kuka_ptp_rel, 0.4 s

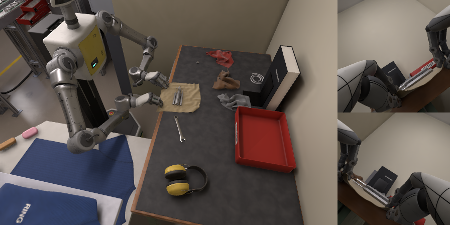R joints 32 54 -80 121 -60 -68 110, 550 -127 928, 81 19 -56, 54 13 83, 0, tips 17 42 135, 26 54 135, 6 54 137, -11 52 132. L joints 41 36 -88 116 -54 -84 101, 547 19 927, 82 -15 -56, -55 10 -83, 0, tips 17 -41 136, 25 -54 136, 6 -56 138, -11 -52 132. Torso joints 718. Base. Camera 775 -879 1820, -14 61 -78, 98 22 -1

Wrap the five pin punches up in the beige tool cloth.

R: PTP_REL {A1 0.27, A2 0.13, A3 0.13, A4 0.75, A5 1.35, A6 0.00, A7 -0.84}
L: PTP_REL {A1 0.13, A2 0.15, A3 0.34, A4 0.71, A5 1.00, A6 0.03, A7 -0.53}
L: SET_thumb({thumb_x 0.0, thumb_y -2.6, thumb_z -1.1})
L: SET_index({index_x -0.2, index_y 0.7, index_z -1.1})
